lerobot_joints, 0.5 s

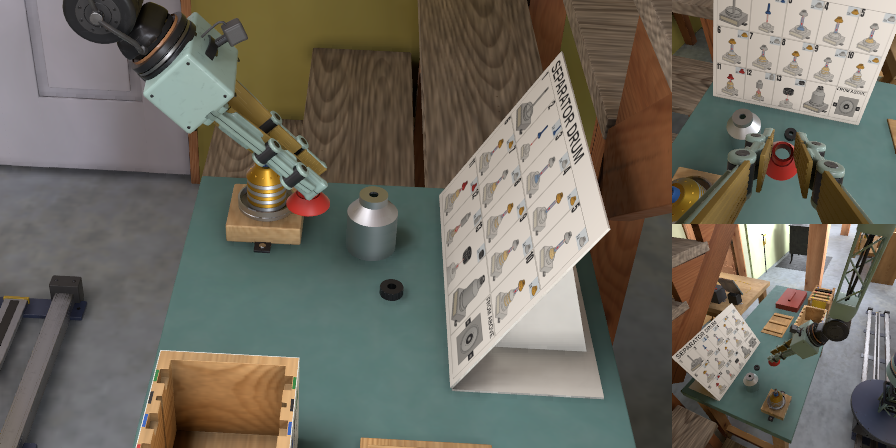R joints -35 41 132 36 -39 -6, 722 340 186, 70 4 -72, 7 -100 1, 28. Torso joints 145. Camera 783 -827 971, -1 80 -60, 100 4 3
{"j1.pos": -35.4, "j2.pos": 41.4, "j3.pos": 132.3, "j4.pos": 35.7, "j5.pos": -39.0, "j6.pos": -5.8, "grip.pos": 16, "t1.pos": 145.2}

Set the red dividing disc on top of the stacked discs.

{"j1.pos": -43.7, "j2.pos": 39.3, "j3.pos": 131.1, "j4.pos": 38.3, "j5.pos": -35.7, "j6.pos": -8.6, "grip.pos": 0, "t1.pos": 145.2}
